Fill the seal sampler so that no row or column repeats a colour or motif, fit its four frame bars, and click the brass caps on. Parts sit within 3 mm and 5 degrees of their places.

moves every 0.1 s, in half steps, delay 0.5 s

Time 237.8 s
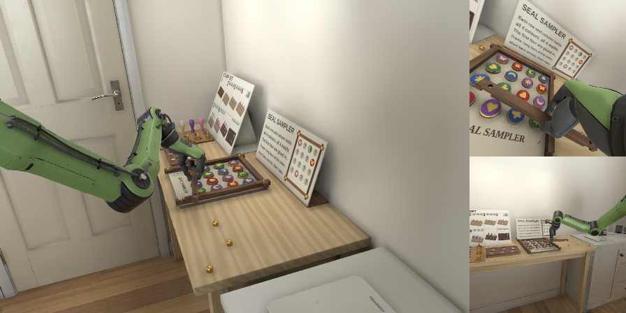C523 R459622510500600500600500510005t515532624i516559625m507544565r490538559e435592435

R502500500
hold
hold
hold
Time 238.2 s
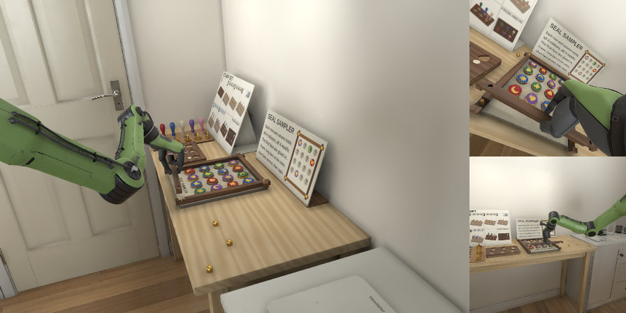C523 R445622520500600500598500520005t515532624i516559625m507544565r490538559e429592443

hold
R500504498
R501508496500502500500
R501510496
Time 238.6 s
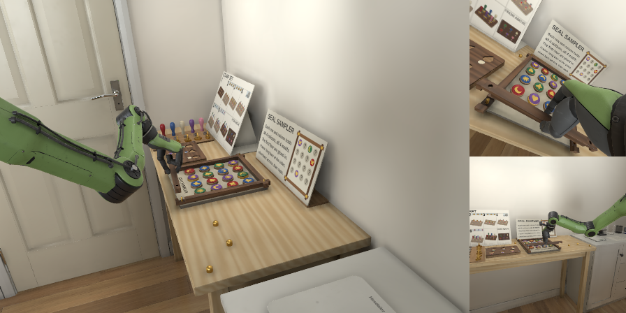C523 R445622520500600500598500520005t515532624i516559626m507544565r490538559e429592443

R500510500500498500500
R498508500
R500506500
R500502500
hold
